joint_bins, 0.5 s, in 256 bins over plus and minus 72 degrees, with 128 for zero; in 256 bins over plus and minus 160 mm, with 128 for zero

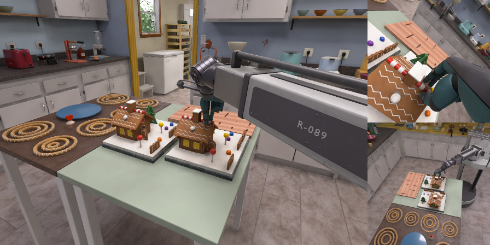R joints 16 93 92 -29 -70 54, 656 -255 136, -1 0 -100, 41 -91 0, 21, tips 15 30 122, 23 66 123, 6 66 123, -8 29 67, -17 30 59. Torso joints 687. Base. Camera 186 314 452, 66 -63 -41, -68 -73 1

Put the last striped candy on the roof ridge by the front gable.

128 131 129 129 125 126 99 129 121 128 128 135 128 128 134 128 128 130 136 128 130 133 128 128 128 128
